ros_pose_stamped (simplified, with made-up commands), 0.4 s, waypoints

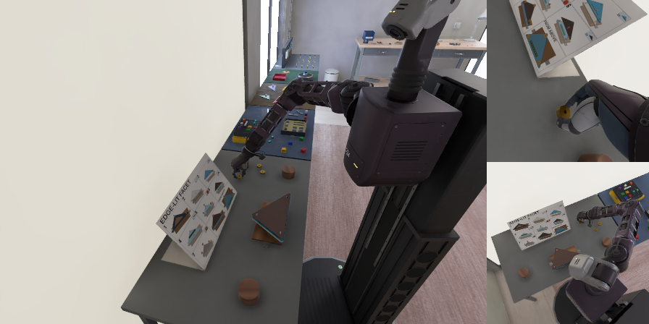R 454 -349 770, 0 0 -100, 94 33 0, 9, tips 13 24 104, 13 55 105, 5 37 58, -8 34 52, -17 33 47. Base. Camera 406 544 1501, 2 -81 -59, -100 -1 -3
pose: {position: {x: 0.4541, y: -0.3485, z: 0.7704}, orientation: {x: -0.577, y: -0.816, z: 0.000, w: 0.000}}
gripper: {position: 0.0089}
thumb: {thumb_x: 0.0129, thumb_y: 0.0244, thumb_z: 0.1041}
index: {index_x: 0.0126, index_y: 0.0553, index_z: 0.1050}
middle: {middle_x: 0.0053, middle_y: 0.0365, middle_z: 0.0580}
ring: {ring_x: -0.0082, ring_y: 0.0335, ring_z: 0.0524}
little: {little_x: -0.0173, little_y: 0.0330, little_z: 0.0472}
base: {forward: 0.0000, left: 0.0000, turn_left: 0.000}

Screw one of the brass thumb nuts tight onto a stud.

pose: {position: {x: 0.4532, y: -0.3473, z: 0.8472}, orientation: {x: -0.574, y: -0.819, z: 0.000, w: 0.000}}
gripper: {position: 0.0000}
thumb: {thumb_x: 0.0139, thumb_y: 0.0333, thumb_z: 0.1016}
index: {index_x: 0.0141, index_y: 0.0457, index_z: 0.1024}
middle: {middle_x: 0.0053, middle_y: 0.0365, middle_z: 0.0547}
ring: {ring_x: -0.0081, ring_y: 0.0334, ring_z: 0.0492}
little: {little_x: -0.0172, little_y: 0.0330, little_z: 0.0449}
base: {forward: 0.0003, left: -0.0001, turn_left: 0.000}
